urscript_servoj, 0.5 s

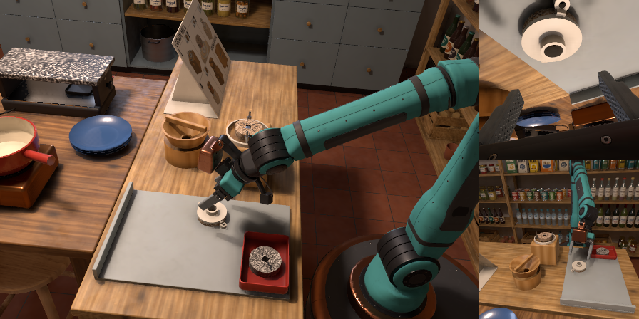R joints -26 -12 128 -30 34 47, 586 184 97, 61 -1 -80, 2 100 0, 88. Camera 289 908 860, 23 -73 -64, -94 -35 5
servoj([-0.4462, -0.2171, 2.2320, -0.5151, 0.5908, 0.8157])
rq_move(51)

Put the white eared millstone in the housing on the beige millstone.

servoj([-0.4471, -0.2071, 2.2598, -0.5530, 0.5527, 0.8584])
rq_move(135)
